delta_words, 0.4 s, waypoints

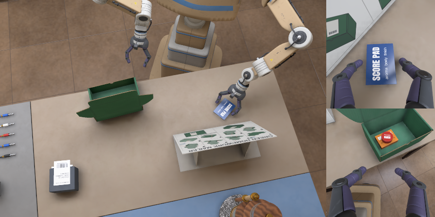R -121 1409 740, -15 82 -55, -97 0 26, 68, tips 0 -43 146, 0 42 146. L 347 1521 536, -38 82 -43, -76 0 65, 87, tips 0 52 146, 0 -52 146. Base. Camera 1545, 1 94 33, 100 -1 0

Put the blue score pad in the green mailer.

R right 0 open 1t500500500i500500500 L left 1 down 10 near 1 tipaway 0 open 1t500500500i500500500 B500500500
